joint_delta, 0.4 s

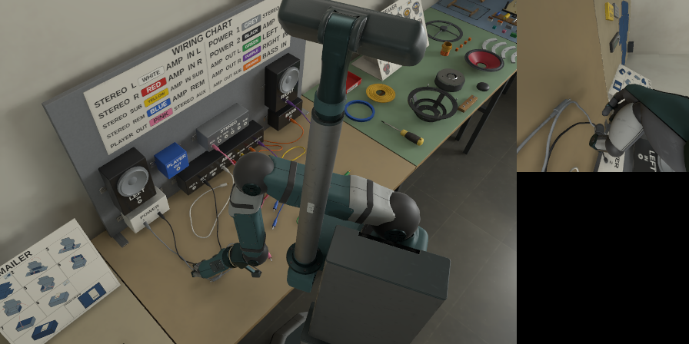R joints -102 68 118 -61 -59, -21 500 65, 41 58 -71, -82 57 0, 10, tips 17 29 107, 18 65 108, 7 43 74. Torso joints 803. Base. Camera -579 94 1326, 60 23 -77, 36 -93 0

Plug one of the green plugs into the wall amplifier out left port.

R489538464497504499t500500500i500500500m500500500 B500500500
